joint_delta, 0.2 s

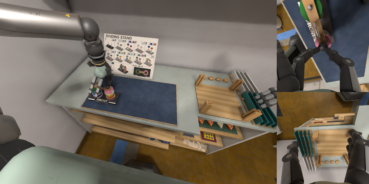R joints -20 129 12 96 -73 35 23, 471 -505 240, 0 0 -100, 0 100 0, 126, tips 0 -75 145, 23 74 147, 0 74 147, -23 74 147. L joints 128 43 -132 107 -68 21 -54, 517 282 147, 0 -1 -100, 93 -38 0, 13, tips 0 15 145, 23 -103 129, 0 -15 147, -23 -102 129. Torso joints 674. Base. Head 12 50. Camera 128 13 596, 63 13 -77, 20 -98 0

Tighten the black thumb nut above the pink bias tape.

R497502502498501501500500 L493501503496497493239499t500501500i500500500m500501501r500500500 B500500500 E500500
